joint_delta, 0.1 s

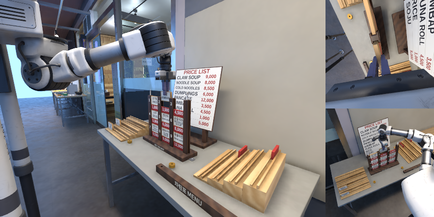R joints 44 105 -85 96 -76 94 -38, 761 42 318, 1 -1 -100, 100 0 1, 9. Torso joints 656. Base. Camera 229 -631 391, 59 79 -18, 80 -60 -1

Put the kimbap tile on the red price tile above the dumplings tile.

R506481487511486479501491 B500500500
